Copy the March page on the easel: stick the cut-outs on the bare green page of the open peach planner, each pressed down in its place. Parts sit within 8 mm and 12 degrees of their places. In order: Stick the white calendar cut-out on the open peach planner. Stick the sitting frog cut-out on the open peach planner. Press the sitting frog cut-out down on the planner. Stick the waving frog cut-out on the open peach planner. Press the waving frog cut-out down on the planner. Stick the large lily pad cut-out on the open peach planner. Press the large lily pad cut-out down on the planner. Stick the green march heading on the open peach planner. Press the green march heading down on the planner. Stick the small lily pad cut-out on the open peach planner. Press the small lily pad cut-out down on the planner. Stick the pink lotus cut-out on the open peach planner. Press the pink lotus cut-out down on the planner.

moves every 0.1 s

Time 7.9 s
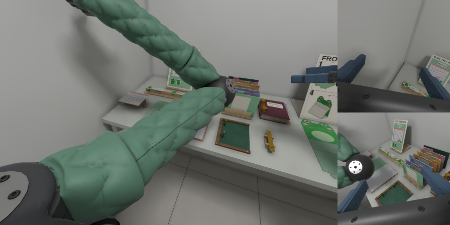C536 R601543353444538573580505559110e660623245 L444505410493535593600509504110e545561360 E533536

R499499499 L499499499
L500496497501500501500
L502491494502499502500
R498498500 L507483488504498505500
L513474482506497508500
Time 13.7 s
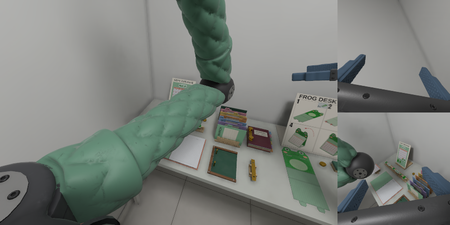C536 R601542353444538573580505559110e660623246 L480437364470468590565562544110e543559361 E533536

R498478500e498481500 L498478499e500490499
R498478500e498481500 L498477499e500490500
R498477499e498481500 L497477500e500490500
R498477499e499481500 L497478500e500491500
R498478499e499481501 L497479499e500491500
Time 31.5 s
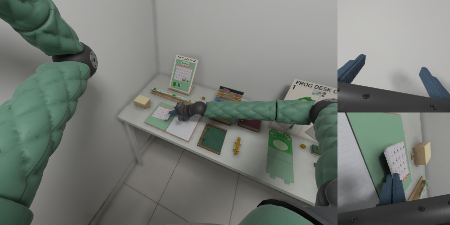C547 R506677409427557539450418527001e649597333 L387434308415468542515562577110e433555350 E488547

hold
hold
hold
hold
hold
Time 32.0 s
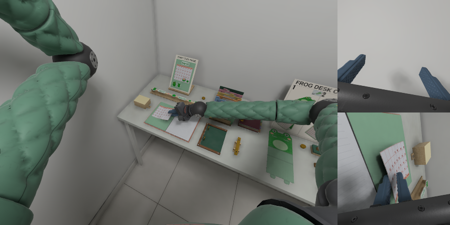C547 R506677408427557539450418527014e649597333 L387434308415468542515562577110e433555350 E488547

hold
R499499498
R501500497
R504500496
R507499494
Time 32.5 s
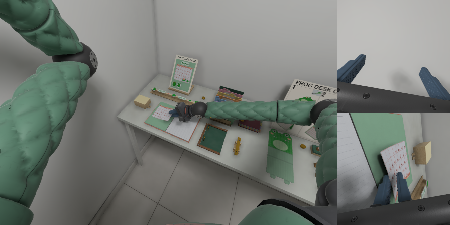C547 R507678408427557539450418527014e650597332 L387434308415468542515562577110e433555350 E488547

R509498492
R510496492499500499500
R509489493499500498500
R506479495498501497500
R503477496494504498500
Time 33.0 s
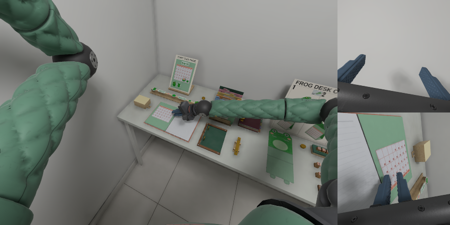C547 R512672405430560538448420530014e654592330 L387434308415468542515562577110e433555350 E488547

R498482499488510501500
R495491501482517505500
R494497502478521507500
R493500502477523508500
R493500503477524508500
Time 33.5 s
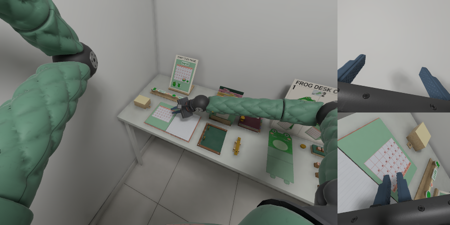C547 R510669407436567538473434570014e653597329 L387434308415468542515562577110e433555350 E488547

R493500502477524508500e487517503
R493500502477524508500e487515504
R493500502477524508500e486516504
R493500502477524508500e486516504
R492500502477524508500e485515505 L499499498
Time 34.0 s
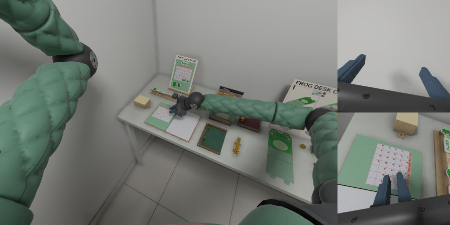C547 R506670409441573535517469594014e648605329 L387434308415468542515562577110e433555350 E488547

R492500502476524508500
R493500502479521507500
R495500501484517506500
R497499500490511504500
hold
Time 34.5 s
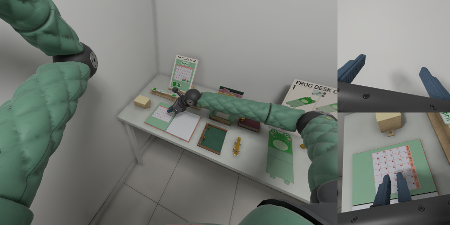C547 R504671410443576530546500589014e644610330 L387434308415468542515562577110e433555350 E488547

hold
hold
R499505498500500499540
R499512498500500500540
R499519498501499500540
R500521498501499500530
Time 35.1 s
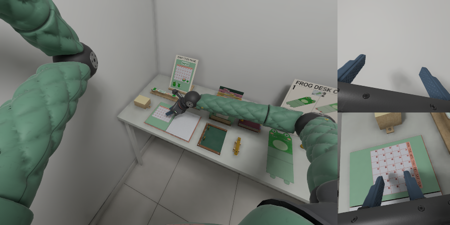C547 R504676410443576530547500589051e643612329 L387434308415468542515562577110e433555350 E488547

R500518498
R500511499
R499505499
R499503498
hold
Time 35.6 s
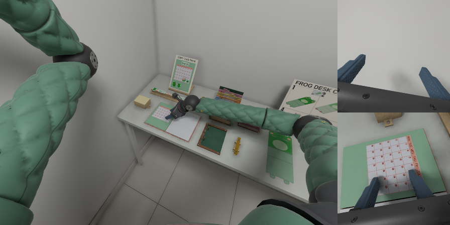C547 R504681410442576530546500589059e642615329 L387434308415468542515562577110e433555351 E488547

R499502498
R499500498
R498497499
R493494502
R486491505
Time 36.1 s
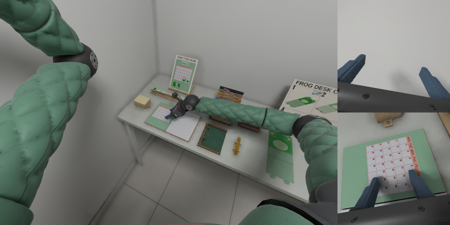C547 R504681410443576530546500589060e641615329 L387434308415468542515562577110e433555350 E488547

R479493508e478503516
R477498509e476504516
R484503507
R492506502
R498505500
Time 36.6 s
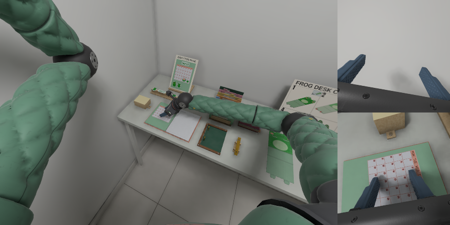C547 R495681414443577530546500589060e634617334 L387434308415468542515562577110e434555350 E488547

R500503499
R500503498
hold
R500501498
R499499499
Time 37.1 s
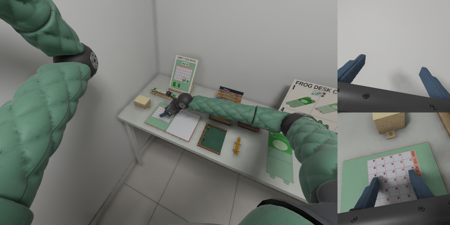C547 R495681415442576530546500589059e633617334 L387434308415468542515562577110e434556351 E488547

R496496500
R491492503
R482492507
R477495510
R481501507
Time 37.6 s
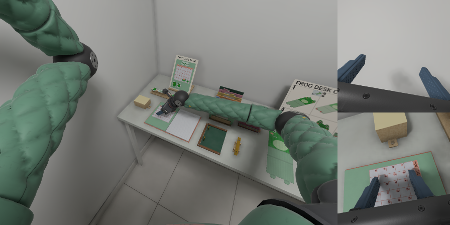C547 R489679417443576529546500589060e628618337 L387434308415468542515562577110e433555350 E488547

R489505504
R495506501
R499504500
R500503499
hold
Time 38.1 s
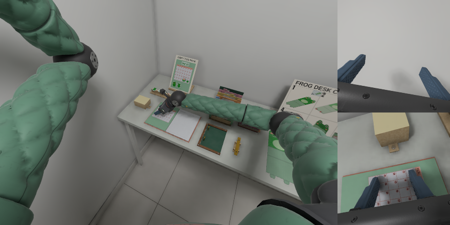C547 R486681419442576530546500589059e625619339 L388434308415468542515562577110e434555351 E488547

hold
R499499499
R500495499
R503487499499500498500
R508479500499500497500
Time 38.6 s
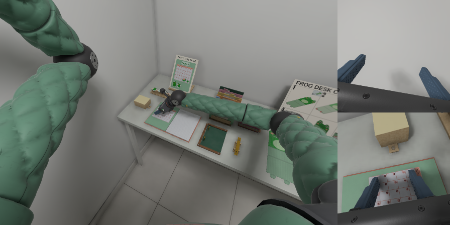C547 R487679419443577529546500589060e626618338 L387434308415468542515562577110e434555350 E488547

R518476502498500495500
R528477504496500493500
R540479508495500490500e513474508
R548483510494500489500e515473506
R553488511495500491500e519477500
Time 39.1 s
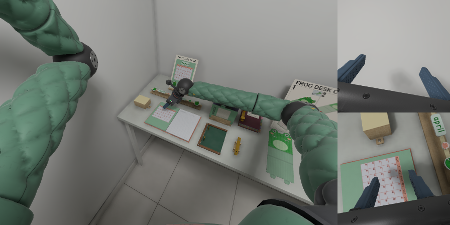C547 R503669422455586524546500589060e634606341 L388434308415468542515562577110e434555350 E488547

R554492511497500494500
R555496510
R554498510499500499500
R553500510
R553501511500500499500
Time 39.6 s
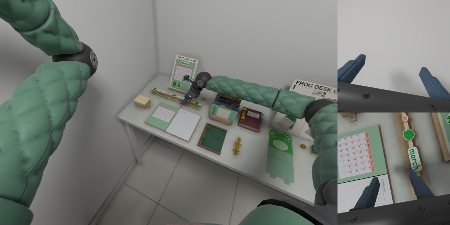C547 R532667428459589521546501589060e648598333 L387434308415468542515562577110e433555350 E488547

R548503509
R539506507
R529510505
R518513503
R507513501
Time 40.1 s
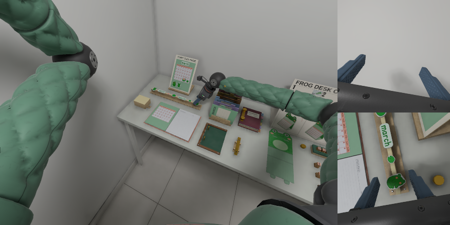C547 R550672432460589521546500589060e654596327 L387434308415468542515562577110e433555350 E488547

R502511499
R499507499
R499503499
hold
hold
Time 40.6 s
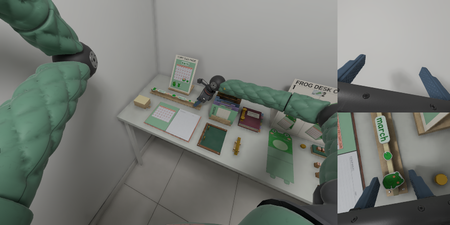C547 R551677432460589521546500589060e654598327 L387434308415468542515562577110e433555350 E488547

hold
R499498499500500500482
hold
hold
R501498501
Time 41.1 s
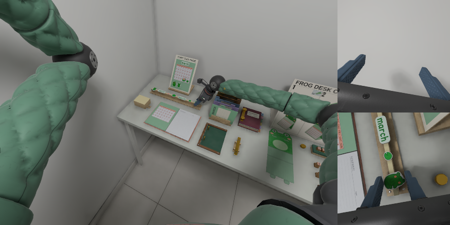C547 R551676432460589520546500589044e654598327 L387434308415468542515562577110e433555350 E488547

R500497499
R500494499
R498489498
R495486496e496496506
R488485494
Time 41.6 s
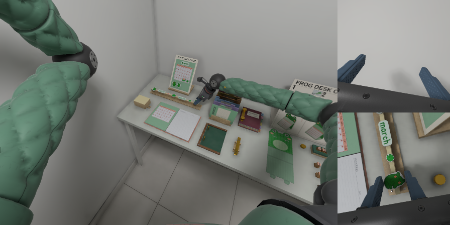C547 R550673432460589521546500589044e654596327 L387434308415468542515562577110e433555350 E488547

R479486490
R468489485
R460493483
R454496480
R451498479
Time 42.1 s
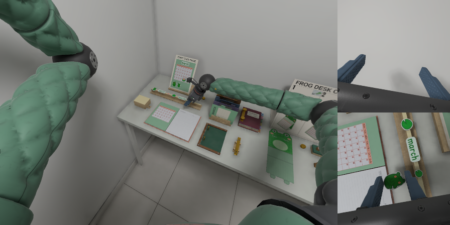C547 R534669425460589521546500589044e650598331 L387434308415468542515562577110e433555350 E488547

R451498478500501500500
R452498478
R452498478e473513516
R452499478e471513516
R451501479e468515516
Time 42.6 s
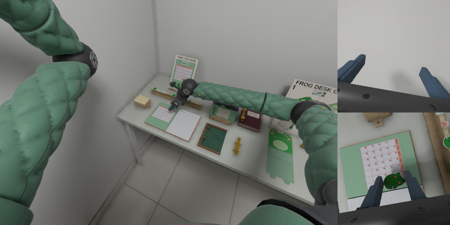C547 R506669413460589521547500588044e638604338 L387434308415468542515562577110e433555350 E488547

R451504478
R452507478
R453509478
R455510480
R462509483
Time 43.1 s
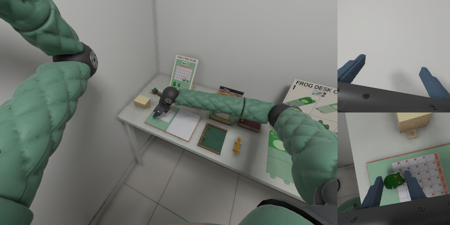C547 R482674403460589521547500588044e623613344 L387434308415468542515562577110e434555350 E488547

R469508485
R479505490
R488501494
hold
hold
hold
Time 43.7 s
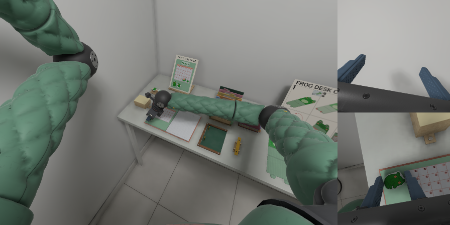C547 R475677400460589521547500588044e615617345 L388434308415468542515562577110e434555350 E488547

R499499499
hold
hold
R499499499
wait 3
R500502499
R500505499e496500502
R499508499
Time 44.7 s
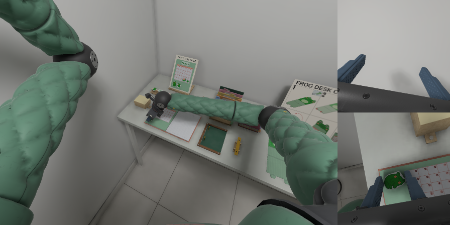C547 R475678400460589521547500588044e615618345 L388434308415468542515562577110e434555350 E488547

R499507500
R500507499
R500504499
hold
hold
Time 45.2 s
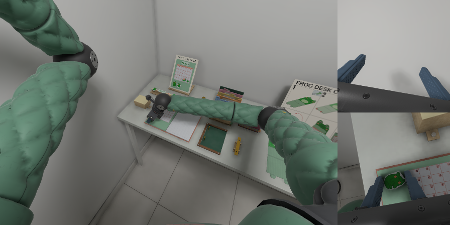C547 R475681400460589521547500588044e615618345 L388434308415468542515562577110e434555350 E488547

hold
R499499498500500500508
hold
hold
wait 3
R500497499
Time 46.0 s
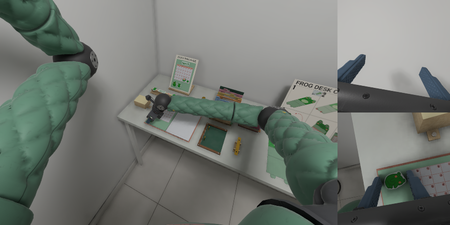C547 R475681400460589521547500588051e615618345 L388434308415468542515562577110e434555350 E488547

R500494499
R500492502
R501491505
R504493510
R506497515
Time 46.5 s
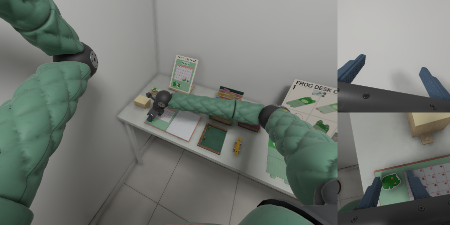C547 R476679403460589521547500588052e615617346 L388434308415468542515562577110e434555350 E488547

R506502515
R504505509
R501506503
R500505500
R499503499
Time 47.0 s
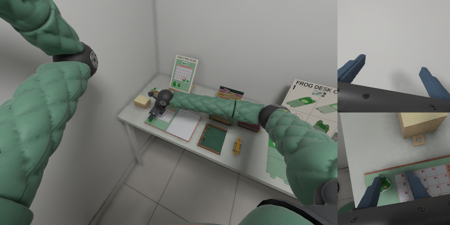C547 R478681407459589521547501588052e615617346 L388434308415468542515562577110e434555350 E488547

hold
hold
hold
R500500499
R500495500
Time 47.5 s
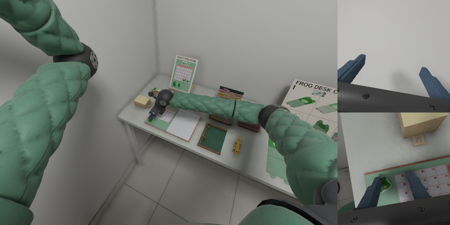C547 R478681407459589520547501588052e615617346 L388434308415468542515562577110e434555351 E488547

R499488503502500500500
R499480507502500502500
R499477516503500506500
R499476527505499509500
R499479538506499511500
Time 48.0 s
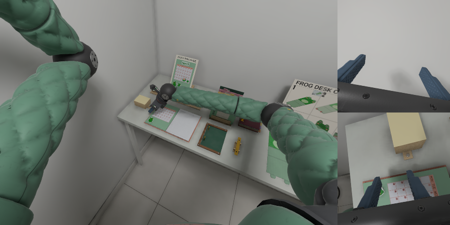C547 R478673414453585524546501589052e617615346 L388434308415468542515562577110e434555350 E488547

R499482547507500512500e494498504
R498487550506500510500
R498490552504500508500
R497496551502500504500
R498498552
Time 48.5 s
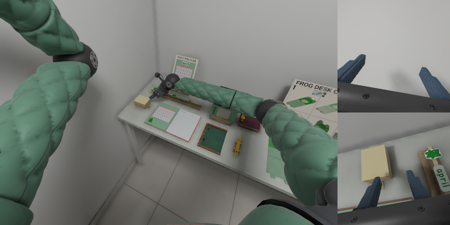C547 R477668444440574530546501589052e611613349 L387434308415468542515562577110e434555350 E488547

R497498552501500500500
R498500551
R499503544
R499506537
R499510525
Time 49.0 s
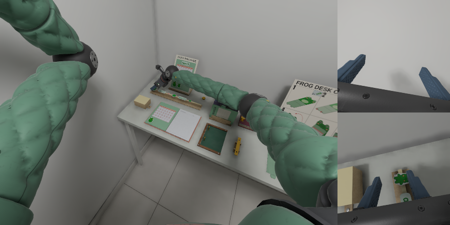C548 R477669466440574530546501589052e595611356 L388434308415468542515562577110e434555350 E488547

R498512515
R500512506
R499511500
R500507499
R499504499
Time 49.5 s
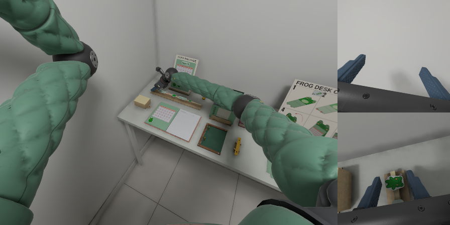C548 R477676470440574530546500589052e590613357 L388434307415468542515562577110e434554350 E488547

hold
R499499498
hold
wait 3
R500497498
hold
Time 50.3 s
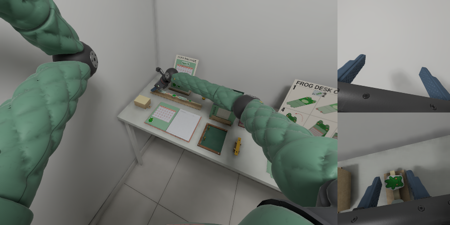C548 R477676470440574531546500589052e590613356 L388434308415468542515562577110e434554350 E488547

R500497498
hold
hold
R499498499500500500484
hold
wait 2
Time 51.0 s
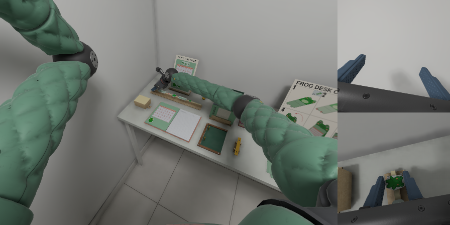C548 R477676470440574530546500589037e590613357 L388434308415468542515562577110e434554350 E488547

R500497499
R500495498
R499491497
R500487495
R500484491
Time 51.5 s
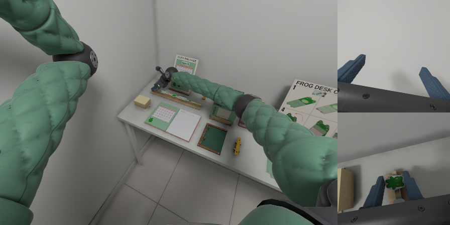C548 R477674470440574530546500589037e591612357 L388434308415468542515562577110e434554350 E488547

R501485480
R502487470
R504492459
R503495451
R503498445
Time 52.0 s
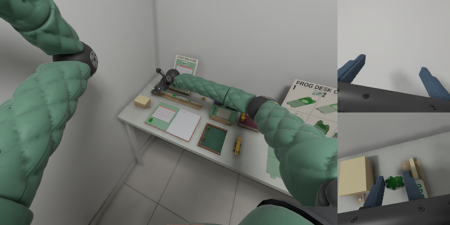C548 R478669456440574531546500589037e606612352 L388434307415468542515562577110e434554350 E488547

R503498445500500500500
R504499445
R504499445
R503502446e521507485
R503505445e519508484
